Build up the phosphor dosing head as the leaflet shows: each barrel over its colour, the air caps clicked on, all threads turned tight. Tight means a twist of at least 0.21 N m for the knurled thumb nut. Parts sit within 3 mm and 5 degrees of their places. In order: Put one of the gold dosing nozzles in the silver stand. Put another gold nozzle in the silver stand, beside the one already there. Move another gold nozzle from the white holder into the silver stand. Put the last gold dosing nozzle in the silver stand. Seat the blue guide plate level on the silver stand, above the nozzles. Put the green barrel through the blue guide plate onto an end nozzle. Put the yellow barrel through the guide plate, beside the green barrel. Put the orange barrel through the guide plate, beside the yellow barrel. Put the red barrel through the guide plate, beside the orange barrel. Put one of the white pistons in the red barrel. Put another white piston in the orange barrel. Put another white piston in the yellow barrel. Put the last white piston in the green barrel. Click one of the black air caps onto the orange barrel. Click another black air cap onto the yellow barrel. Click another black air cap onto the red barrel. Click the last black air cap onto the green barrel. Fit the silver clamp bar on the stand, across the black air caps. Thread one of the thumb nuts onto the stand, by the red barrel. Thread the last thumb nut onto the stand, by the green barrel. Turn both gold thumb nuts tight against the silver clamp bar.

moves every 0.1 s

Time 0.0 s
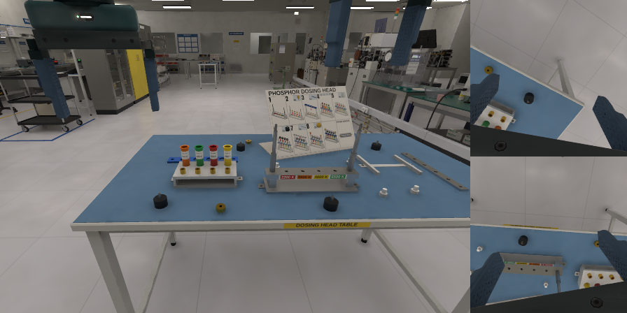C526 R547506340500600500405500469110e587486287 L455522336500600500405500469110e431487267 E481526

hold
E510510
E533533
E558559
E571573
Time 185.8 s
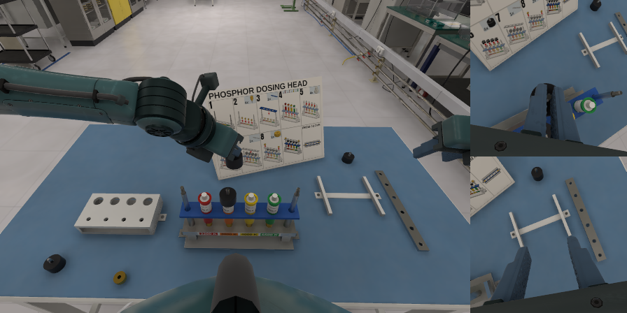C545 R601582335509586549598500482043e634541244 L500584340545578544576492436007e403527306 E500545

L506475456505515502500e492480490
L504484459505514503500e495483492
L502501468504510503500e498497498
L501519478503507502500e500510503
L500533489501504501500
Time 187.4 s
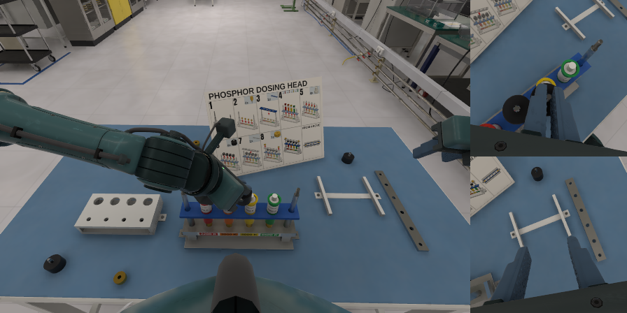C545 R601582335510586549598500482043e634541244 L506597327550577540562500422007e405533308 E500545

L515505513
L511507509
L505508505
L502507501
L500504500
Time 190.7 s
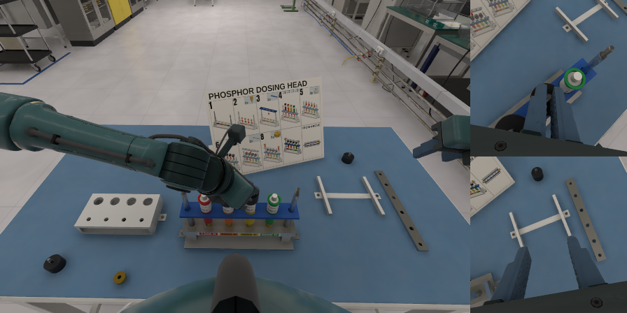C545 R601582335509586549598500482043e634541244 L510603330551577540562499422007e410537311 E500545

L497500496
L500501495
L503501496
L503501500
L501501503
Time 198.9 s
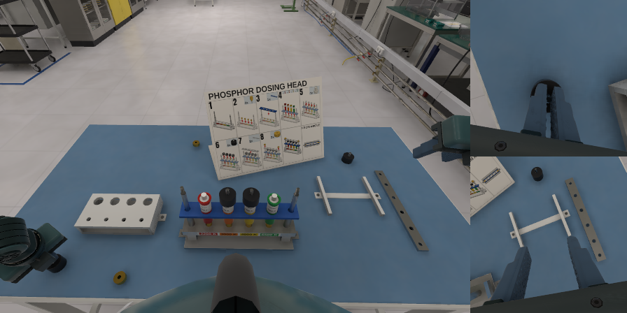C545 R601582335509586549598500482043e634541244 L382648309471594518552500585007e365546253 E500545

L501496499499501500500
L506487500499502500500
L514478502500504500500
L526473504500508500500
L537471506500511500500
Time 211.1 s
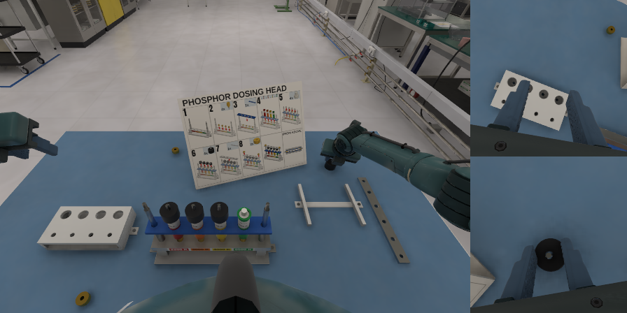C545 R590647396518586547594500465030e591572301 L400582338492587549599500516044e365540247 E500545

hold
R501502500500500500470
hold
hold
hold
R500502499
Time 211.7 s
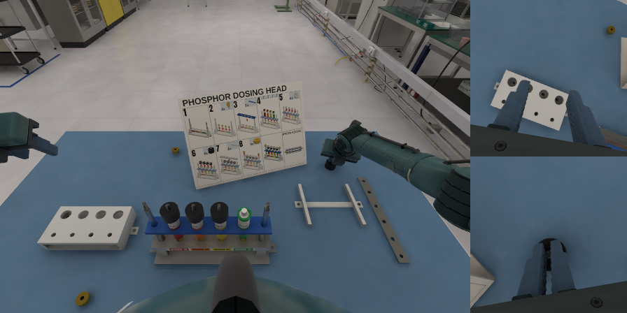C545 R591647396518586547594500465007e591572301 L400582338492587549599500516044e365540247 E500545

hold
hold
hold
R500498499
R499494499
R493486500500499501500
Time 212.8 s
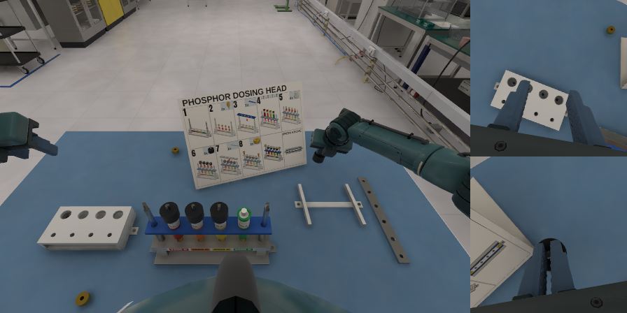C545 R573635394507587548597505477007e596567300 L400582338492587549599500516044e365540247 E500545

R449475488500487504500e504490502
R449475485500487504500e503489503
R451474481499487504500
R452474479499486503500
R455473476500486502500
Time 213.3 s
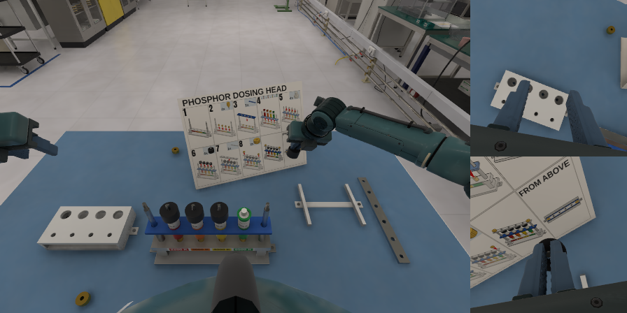C545 R547621386489588547599512501007e597562301 L400582338492587549599500516044e365540247 E500545

R456473472500486502500
R459473469500486502500
R462473466500485501500
R465474463501485501500
R467475460501485500500
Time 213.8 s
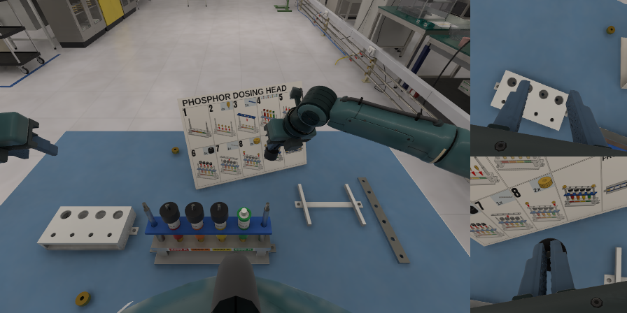C545 R525607369475587543595514527007e599559301 L400582338492587549599500516044e365540247 E500545

R470476458501485499500
R473476455501484499500
R477477453501484498500
R481479451502484498500
R485480449503484497500
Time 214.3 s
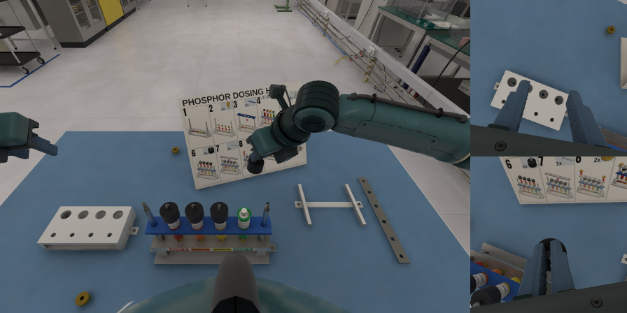C545 R511595346466586538584510553007e601554301 L400582338492587549599500516044e365540247 E500545

R488483448503483496500e504486500
R492488449503484496500e505490499
R495495453503486496500e503495499
R498504463502489497500
R499513475501492498500
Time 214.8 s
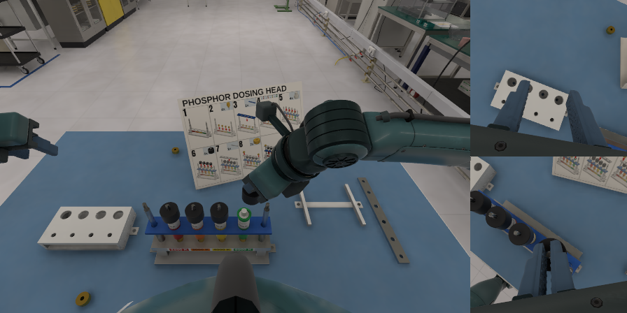C545 R507590321462586534568501574007e603551300 L400582338492587549599500516044e365540247 E500545

R500518487500496499500
R500516495
R500509499500499500500
R499503500
hold
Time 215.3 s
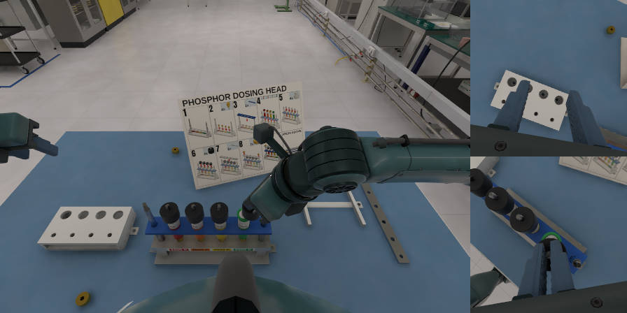C545 R507596317462587532564500577007e603554299 L400582338492587549599500516044e365540247 E500545

R500500500
R500500500
R497501503
R493502506
R491505507
R492508506
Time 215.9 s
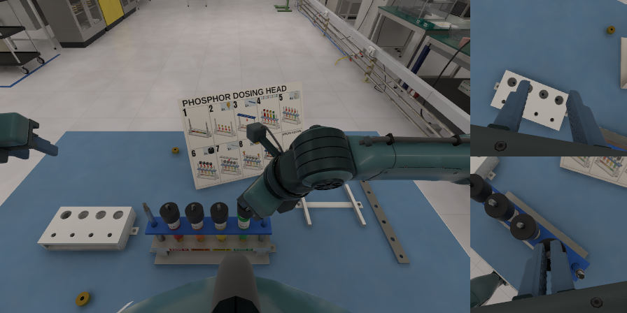C545 R504598319462587532564500577007e601555301 L400582338492587549599500516044e365540247 E500545

R496509503
R499508501
hold
hold
hold
R500501500
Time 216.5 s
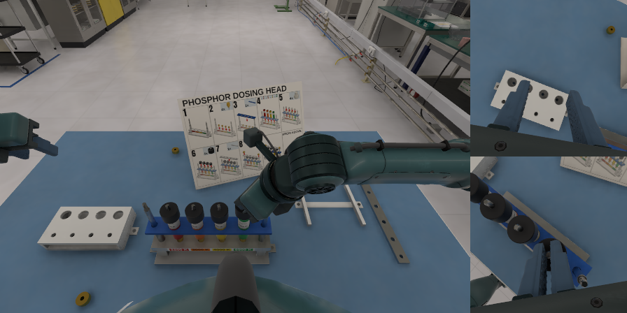C545 R504600320462587532564500577007e600557301 L400582338492587549599500516044e365540247 E500545

R500503500
R500507500
R500508500
R500507501
R501505501
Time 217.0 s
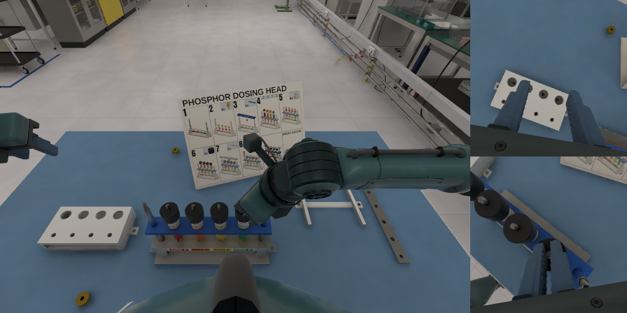C545 R504603320462587532564500577007e600558301 L400582338492587549599500516044e365540247 E500545

hold
hold
hold
R500504500
R500507500
R500510500
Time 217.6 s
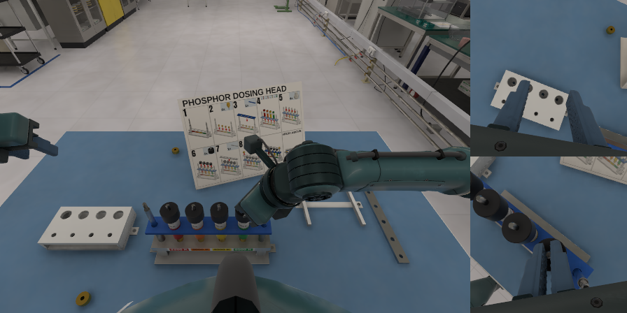C545 R504604320461586533564500577007e600559301 L400582338492587549599500516044e364540247 E500545

R500513500
hold
hold
hold
hold
R501508500
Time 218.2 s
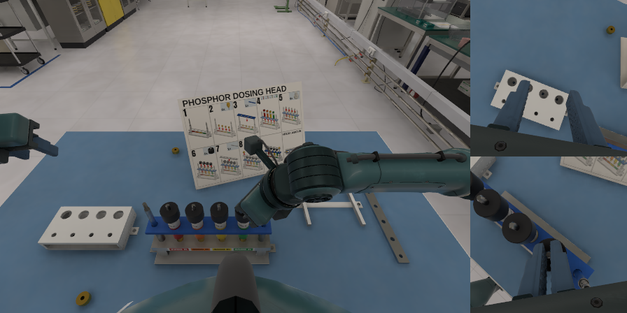C545 R504604321461586533564499577007e600559301 L400582338492587549599500516044e364540247 E500545

R501504500
R500499500
R500496499
R500495500
hold
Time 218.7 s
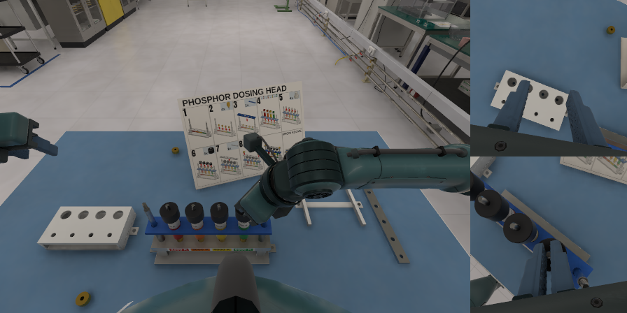C545 R504603320462587532564500577007e600558301 L400582338492587549599500516044e365540247 E500545

R500499500
hold
hold
R500502500
R500505500500500500515
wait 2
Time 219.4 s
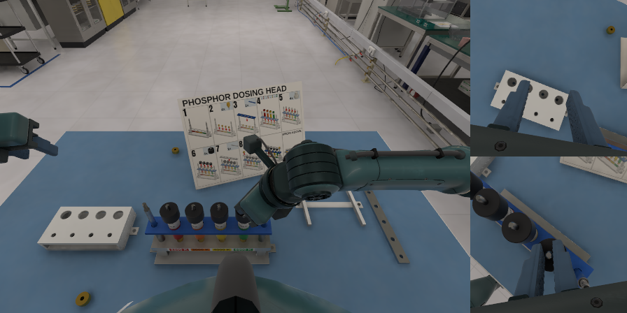C545 R504604320462587532564500577016e600559301 L400582338492587549599500516044e365540247 E500545

hold
hold
R500496500
R500491500500501500500
R502485500500503500500
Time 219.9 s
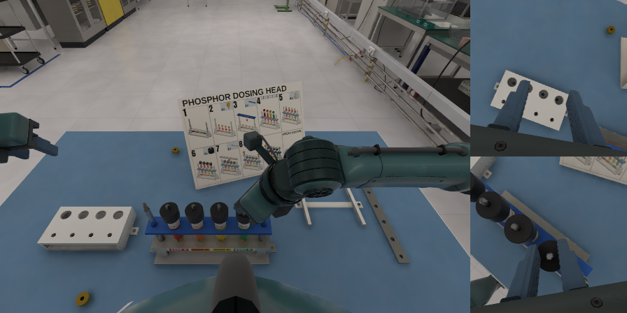C545 R504602320462587532565500576022e600558301 L400582338492587549599500516044e365540247 E500545

R506481501500505499500
R514482504499512499500
R522487507498520499526
R531493509497528498500
R538497510496534498500
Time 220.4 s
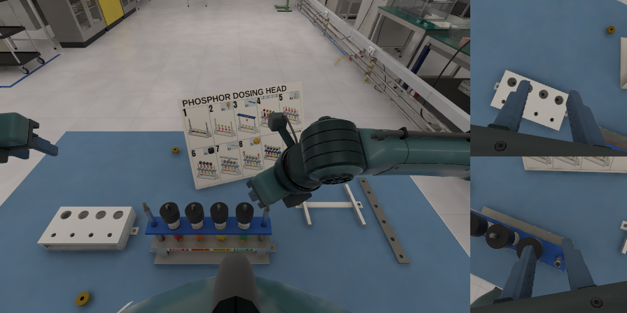C545 R515595323477589540587500549036e602553300 L400582338492587549599500516044e365540247 E500545

R541498510495536498500
R541497510495536498500
R540500509495537499500
R538505508495537500500
R536513507495537500500
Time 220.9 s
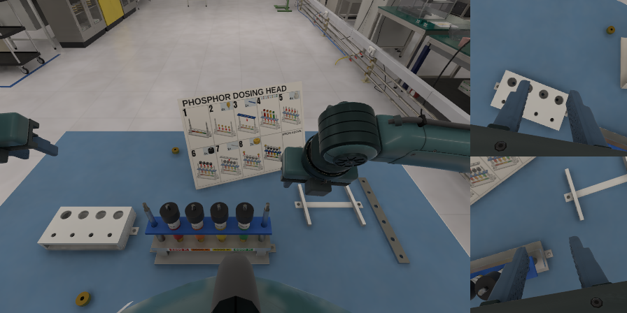C545 R536595328505593538599501484048e607552296 L400582338492587549599500516044e365540247 E500545

R535518507495537500500
R534522506496537501500
R533522506496536502500
R533522505496536503500
R533522505497536503500
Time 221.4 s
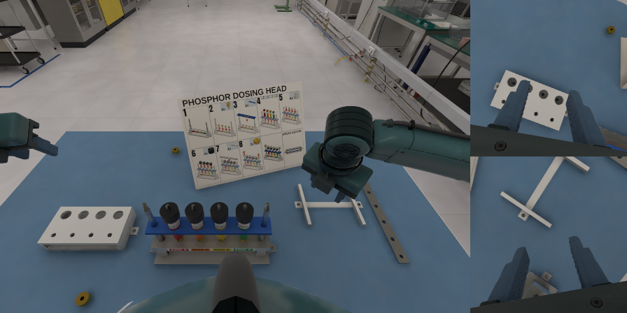C545 R554607330522596520567501426048e611557291 L400582338492587549599500516044e365540247 E500545

R532522505497537504500
R531522506498537504500
R531522506498536504500
R531522506499536505500e510503487
R531522506500537505500
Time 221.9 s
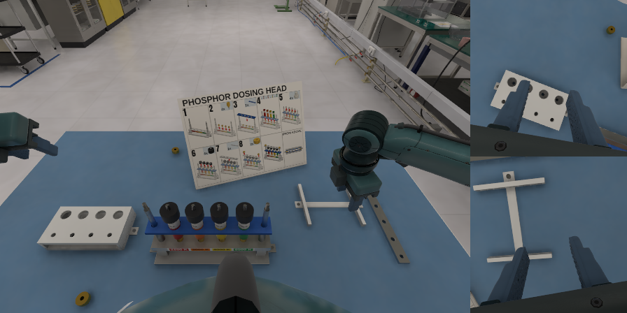C545 R571618333521598502505501400048e616561284 L400581338492587549599500516044e365540247 E500545

R530522506500537505500
R529522506501536505500
R530522507502536504500
R529522508502536504500
R529522508503536504500
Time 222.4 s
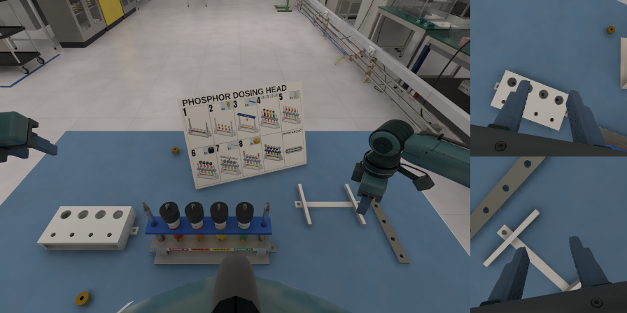C545 R587630337511599493441500419048e620564278 L400581338492587549599500516044e365540247 E500545

R529522508504536504500
R530522508504536503500
R531522509504536502500
R530521509504536502500e502502494
R528519509504534502500
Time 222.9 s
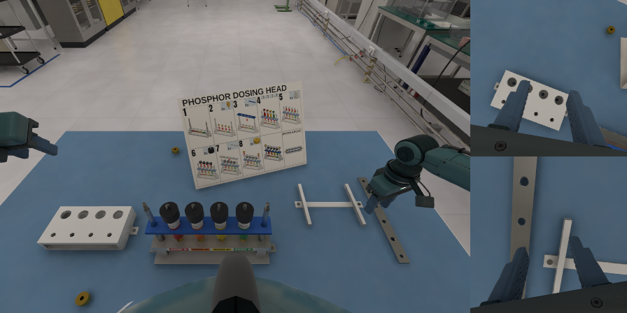C545 R603642341502600496404501473048e621566273 L400581338492587549599500516044e365540247 E500545

R525517508504530501500
R518514506503522501500
R511509504502514501500
R505504502502506500500
hold
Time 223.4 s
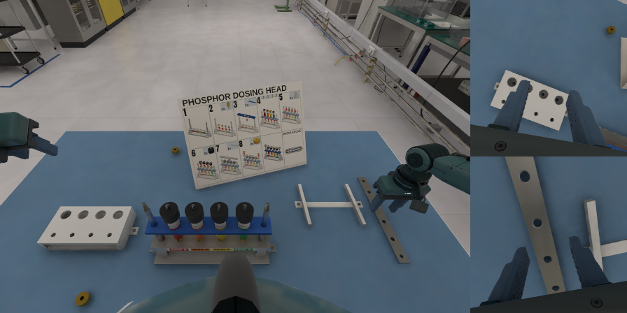C545 R610647343500600500400500502048e621568272 L400582338492587549599500516044e365540247 E500545

hold
R500500500500500500500
hold
R503503500
R505508500
R504514501
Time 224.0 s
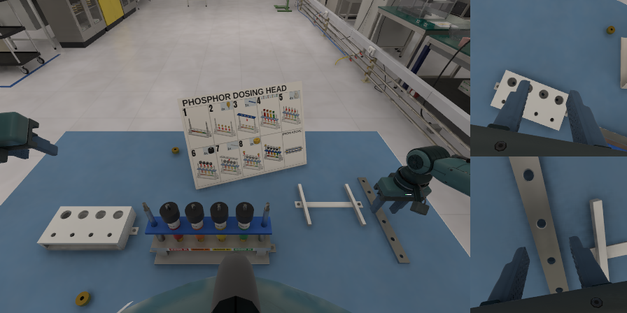C545 R611649343500600500400500502048e621569272 L400582338492587549599500516044e365540247 E500545

R503518501
R501517500
R500513500
hold
R500503500
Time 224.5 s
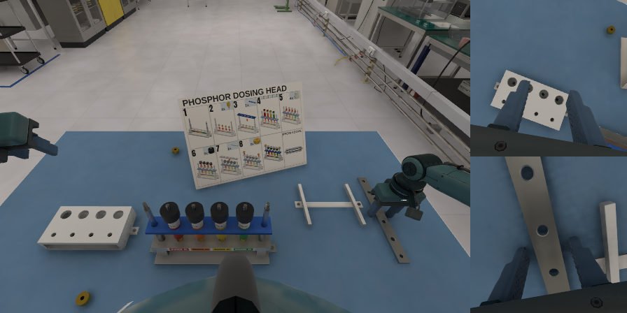C545 R612655343500600500400500502048e619572274 L400582338492587549599500516044e365540247 E500545

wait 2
R500501500
R500499500500500500460
R500499500500500500460
R500499500500500501460
R500499500500500501465
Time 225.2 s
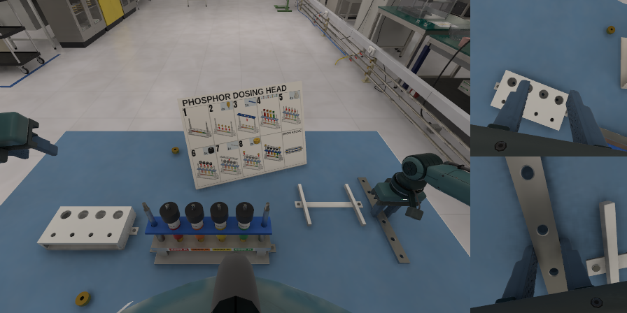C545 R612655343500600500400500502028e619572274 L400582338492587549599500516044e365540247 E500545

hold
hold
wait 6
R499495500
R498491500500499500500
R492485499500497500500
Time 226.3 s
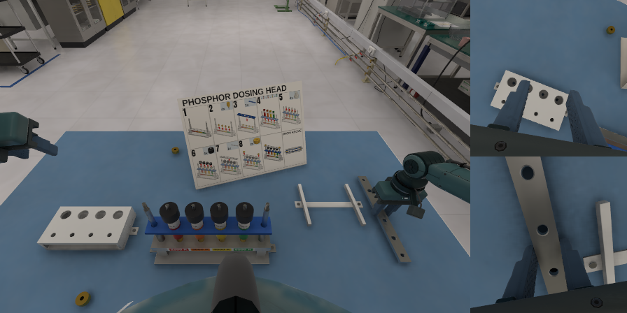C545 R611652343500600500400500501027e619571273 L400582338492587549599500516044e364540247 E500545

R483481498500494500500
R470478498500489500500
R460477497500485500500
R454477496500483500500
R450478495500482500500e496495511
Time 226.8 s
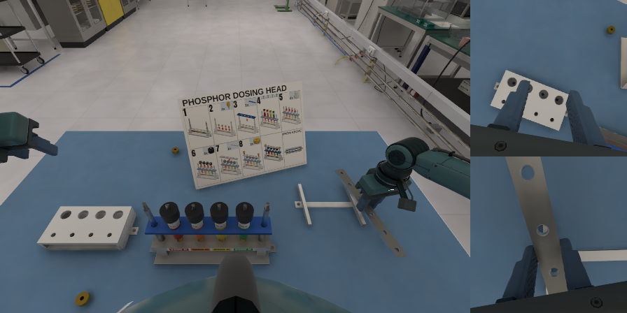C545 R592641342500600500403500478027e620568273 L400582338492587549599500516044e364540247 E500545

R449478495499481500500
R448478495499481500500
R448478495500481500500
R448478496500481500500
R449478496500481500500
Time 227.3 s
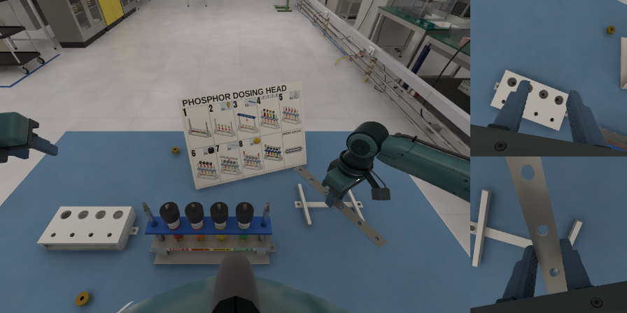C545 R565629340500600500416500445027e615568282 L400582338492587549599500516044e364540247 E500545

R449478495500481500500
R449478495500482500500
R449478495500482501500
R449478496500481501500e471496527
R449477496500481500500e469494527
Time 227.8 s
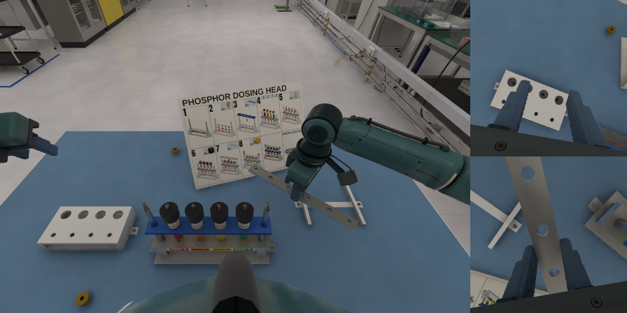C545 R540619338500600500437500422027e602568295 L400582338492587549599500516044e365540247 E500545

R449477496500481500500e465495526
R449478495500481500500e462493525
R449478495500482500500
R449478495500482500500
R448478496500481501500
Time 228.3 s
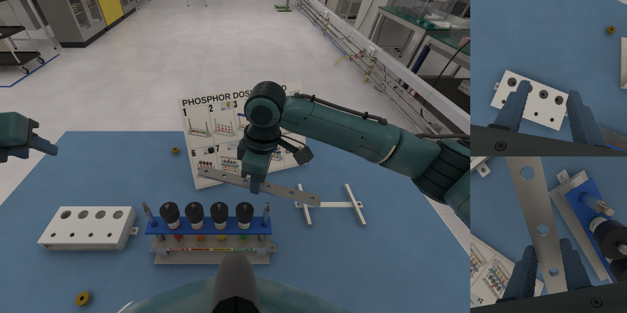C545 R510606335500600500471500404027e582564308 L400581338492587549599500516044e365540247 E500545

R449478496500481501500e457481517
R453479495500483500500e460473515
R459482496500485500500
R470487497500489501500
R481491499500493501500
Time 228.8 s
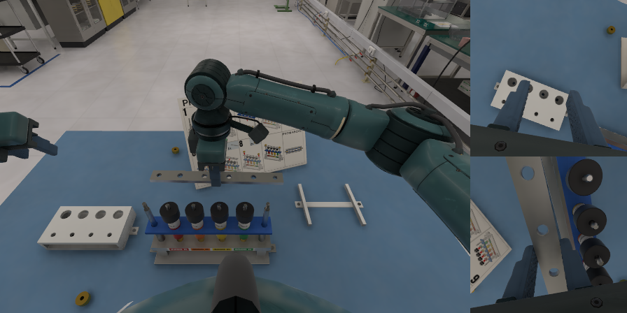C545 R489597334500600500497500400027e562555315 L400581338492587549599500516044e365540247 E500545

R491495500
hold
hold
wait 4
R501500500
hold
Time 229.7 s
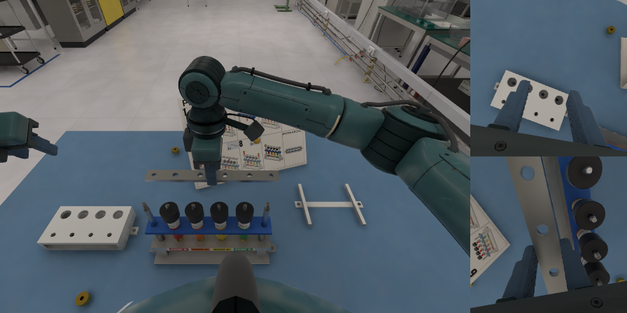C545 R488596334500600500498500400027e560554315 L400581338492587549599500516044e365540247 E500545

R500500499
hold
hold
R499500495
R498500489
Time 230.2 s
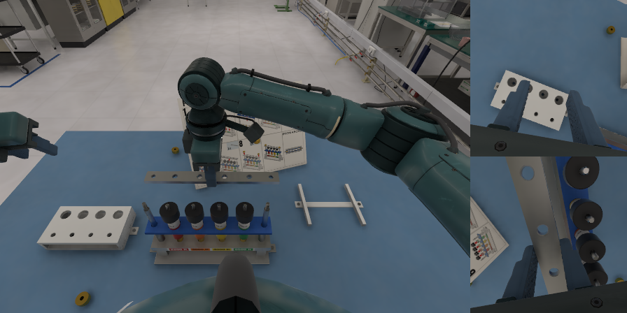C545 R488597332500600500498500400027e560555315 L400581338492587549599500516044e365540247 E500545

R496501480
R495501474500499500500e498495501
R494502473e498489502
R495502477
R497502485
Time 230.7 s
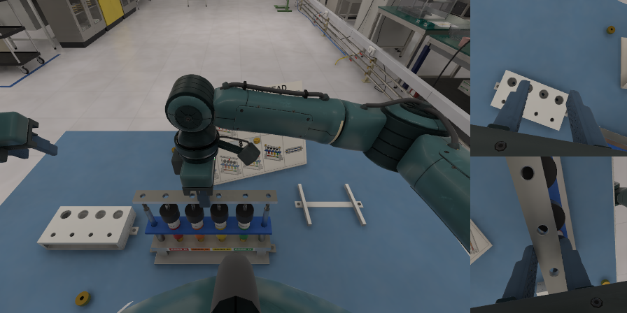C545 R485598320500600500499500400027e560553315 L400581338492587549599500516044e365540247 E500545

R499502493
hold
hold
R500500500
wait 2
R500500500
R501502499
R501506499
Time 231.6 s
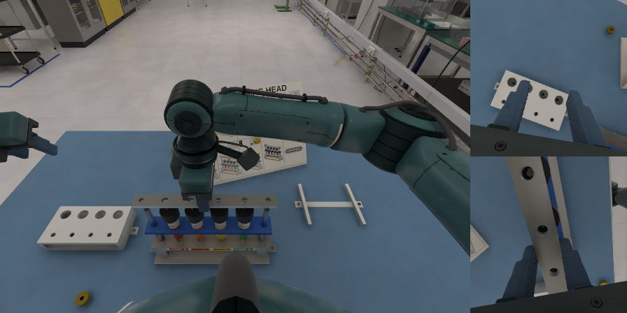C545 R485599319500600500499500400027e559554315 L400581338492587549599500516044e365540247 E500545

R500508500
R500507500
R500505500
hold
hold
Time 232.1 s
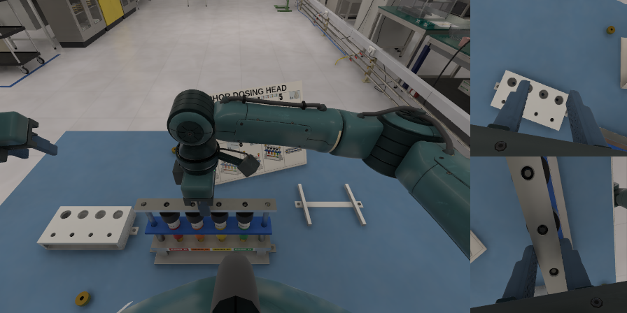C545 R485602319500600500499500400027e560556315 L400581338492587549599500516044e365540247 E500545

hold
R500502500
R500506500
R500508500
R500507500
hold
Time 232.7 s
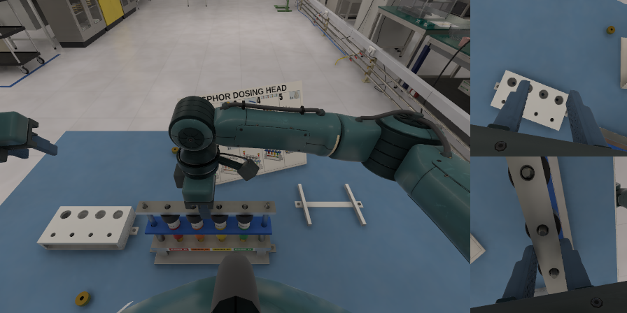C545 R485605319500600500499500400027e560557315 L400581338492587549599500516044e365540247 E500545

hold
hold
R500502500500500500515
hold
hold
hold
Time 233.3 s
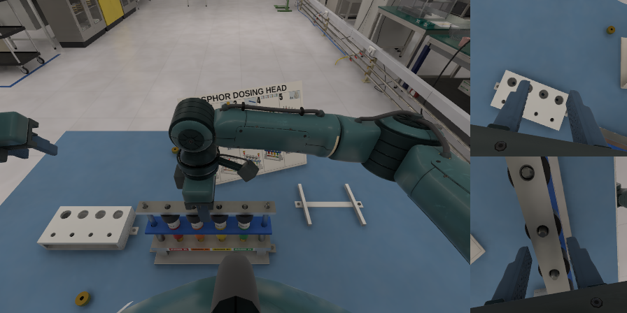C545 R485605319500600500499500400042e560557315 L400581338492587549599500516044e365540247 E500545

R500498499 L500500500500500500503
R500493500 L500501499
R505488501500498499500 L499501499
R513484502501495498500 L499501499
R525483503501492497500 L499501499
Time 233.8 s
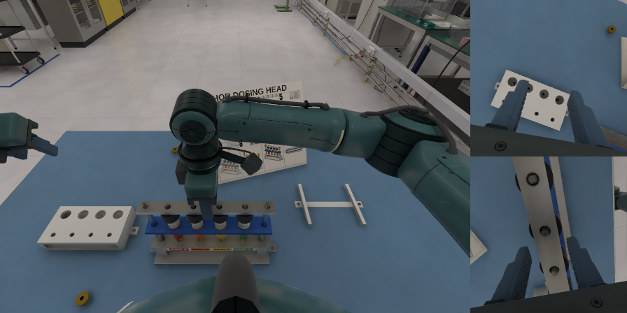C545 R486602319501600500501500400042e561555315 L400582338492587549599500516047e365540247 E500545

R539485505502487495500e530485499
R550488507502483494500e539474497
R556490508502481493500e546475493
R559491508502481492500e545481489
R559492507503480492500
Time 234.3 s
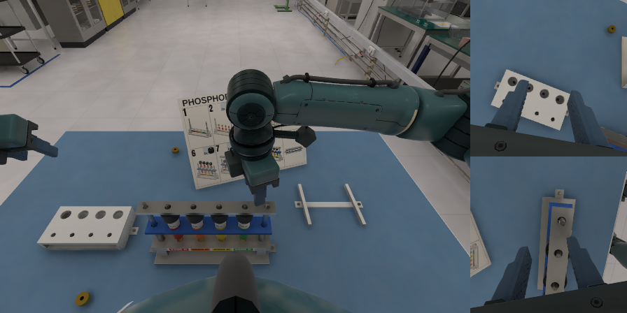C545 R513594323511599506532502405042e582544312 L399582337492587549599500516047e364540246 E500545

R559492508503480492500
R559492508503480492500
R559492509503480493500
R559492509504480493500
R558492509505480494500e546491460
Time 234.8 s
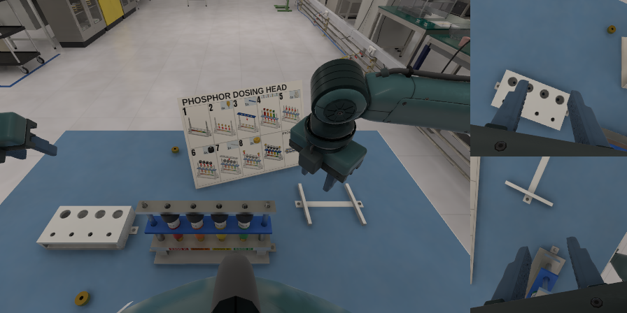C545 R545589327519597518565502424042e607540298 L399581337492587549599500516047e364540246 E500545

R557491509506480495500
R557491510507480495500
R557492509507480495500
R557491509506480495500
R557490509506480496500
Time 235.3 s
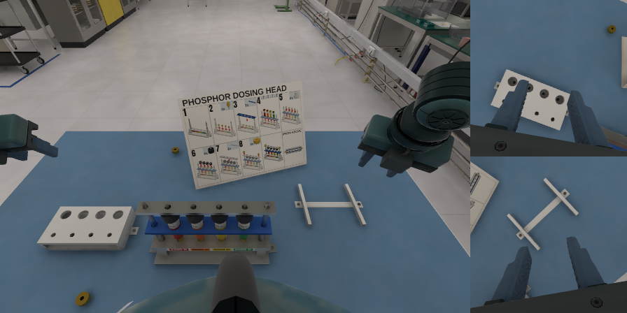C545 R575586331517592536588502452042e628539269 L399582337492587549599500516047e364540246 E500545

R554491509507481496500
R550492508507482496500
R541494507505485497500
R528495505503489498500
R515497503502494498500
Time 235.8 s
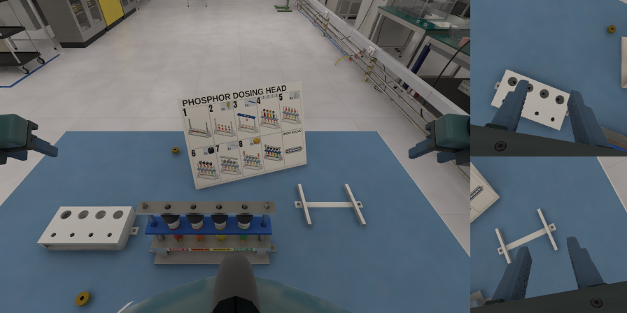C545 R599582335510587548598501480042e634540245 L399582337492587549599500516047e364540246 E500545

R506499501
hold
R500500500
hold
B499500498
B498502494
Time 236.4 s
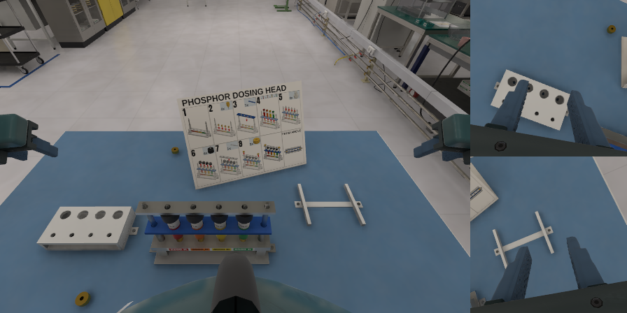C545 R600582335510587549598499481042e634540244 L399582337492587549599500516047e364540246 E500545

R500500500 B496504487
B494506480
B491508473
B489511467
B487513460
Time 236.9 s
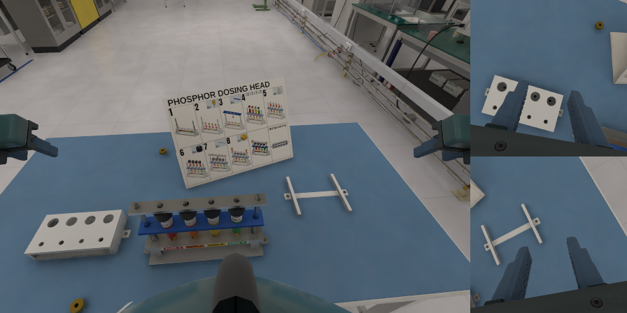C545 R600582335510587549598500481042e634540247 L399582337492587549599500516047e365540245 E500545

B485515454
B483516448
B481518443
B480520437
B479522433
